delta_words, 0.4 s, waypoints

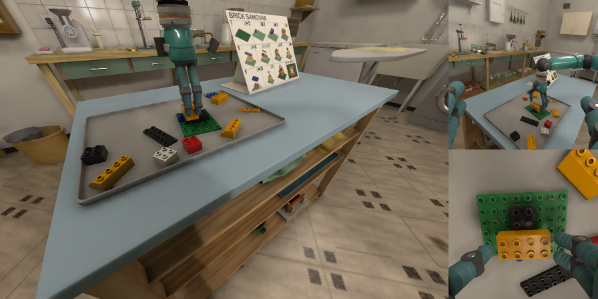R -90 138 369, 0 100 1, 40 1 -92, 68, tips 0 -43 145, 12 42 146, -12 42 146. L -319 -155 -21, 29 7 95, 96 -4 -29, 126, tips 0 75 145, 12 -74 147, -12 -74 147. Base. Head -46 38. Camera 980, 0 61 79, 100 0 0

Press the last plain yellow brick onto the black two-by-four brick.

R right 24 up 24 away 54 cw 18 open 5t500497500i500502500m500502500 L right 0 tipaway 0
